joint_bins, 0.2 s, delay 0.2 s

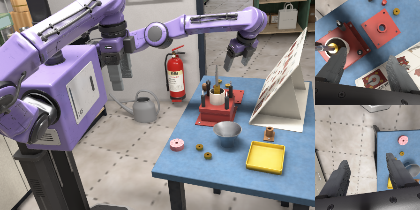R joints 154 45 71 110 95 128 -163, 340 -152 368, 0 0 -100, 0 100 0, 66. L joints 110 2 28 18 9 -142 5, 631 293 213, -25 34 -91, 80 60 0, 72. Torso joints 667. Base. Camera 634 -855 710, -24 83 -50, 97 22 -11

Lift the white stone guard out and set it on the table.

128 127 128 127 128 128 128 178 149 137 131 186 101 174 121 196 128 128 128 128
